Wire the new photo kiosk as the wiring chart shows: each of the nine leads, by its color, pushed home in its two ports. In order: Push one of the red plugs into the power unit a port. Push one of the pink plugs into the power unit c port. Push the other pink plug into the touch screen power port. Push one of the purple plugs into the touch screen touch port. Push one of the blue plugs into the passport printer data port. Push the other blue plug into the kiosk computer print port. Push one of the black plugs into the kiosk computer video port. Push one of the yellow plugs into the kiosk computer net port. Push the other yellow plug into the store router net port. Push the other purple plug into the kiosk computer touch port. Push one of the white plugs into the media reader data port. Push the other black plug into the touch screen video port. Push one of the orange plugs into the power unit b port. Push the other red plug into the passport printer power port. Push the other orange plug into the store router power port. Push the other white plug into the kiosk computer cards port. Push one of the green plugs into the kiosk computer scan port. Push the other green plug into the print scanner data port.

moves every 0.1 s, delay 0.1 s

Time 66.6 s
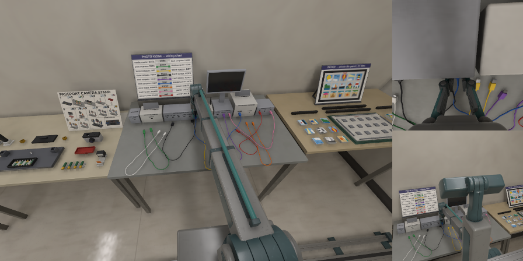C546 R498684465499600504600500509016e503626438

hold
R500499499
R501493496
R501485490499500500509
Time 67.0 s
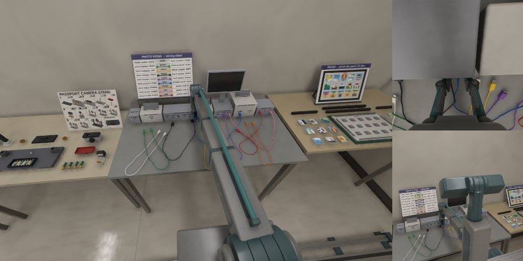C546 R498684465499600504600500509026e503626438

R495480485499498500500
R486479481500495500500
R470485478500490500500
R455493475500485499500
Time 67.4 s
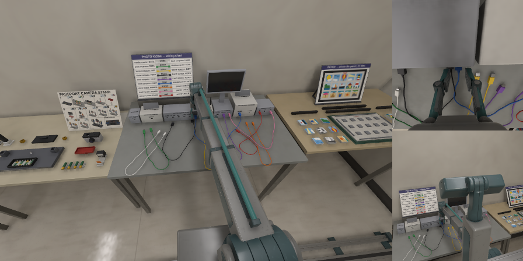C546 R497679462499600503599500511035e502622435

R443499473500482499500
R439503472500481500500
R446503475500483500500
R457503481500486500500
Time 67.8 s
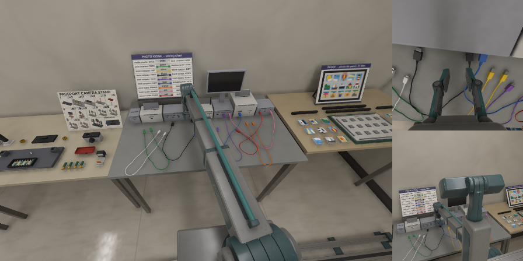C546 R482677454500600504596499527035e490620428

R473502488
R485501493
R493500497
hold
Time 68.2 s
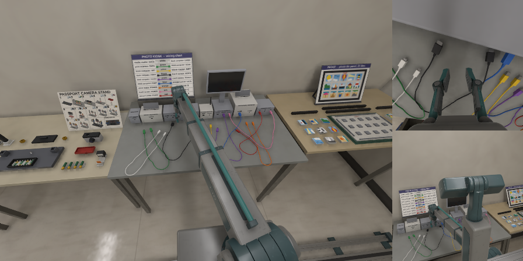C546 R472678449499600504593499538035e480621424

hold
hold
hold
R507501502500502501478
R516501505500506500500
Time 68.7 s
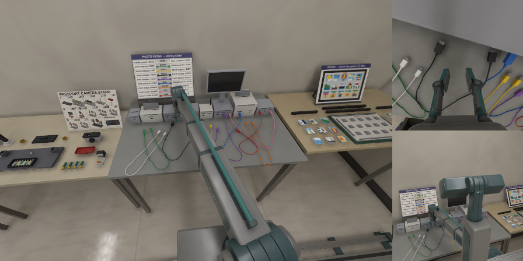C546 R471678449499600504592499538035e480621423

R529502509500511500500
R539502513500516500500
R546502515500518500500
R547502515500519500500
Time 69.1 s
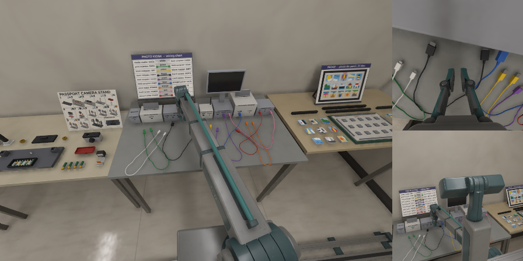C546 R477679451499600504595500530013e485621425

R540502513500516500500
R530502510500513500500
R519501506
R511500504
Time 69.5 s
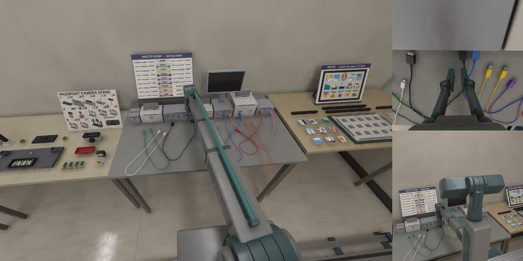C546 R489679455499600504599500514013e496622429

hold
hold
hold
R500500500
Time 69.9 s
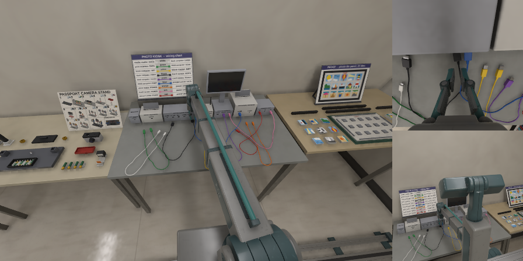C546 R493679456500600504600500509013e499622430

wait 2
R501510501500498500500
R502519502500496500500
R502530502500495500500
R501534502
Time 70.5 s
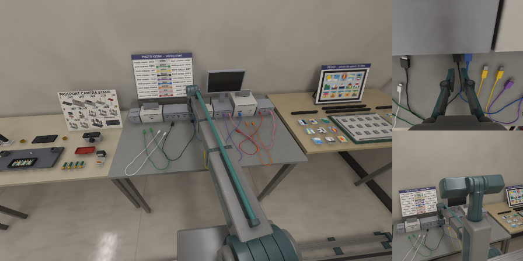C546 R493681456500600504599500511013e499624430

R500529500
R500521500500499500500
hold
hold
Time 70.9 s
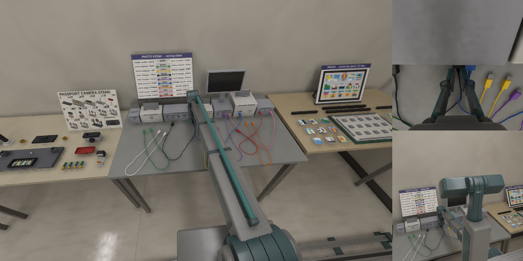C546 R493690457500600504599500514013e499631430

hold
R500502500500500500487
hold
hold
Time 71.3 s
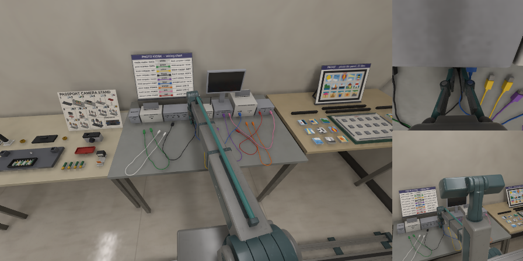C546 R493691457500600504599500514013e499632430

hold
R501502501
hold
R498501499500499500500
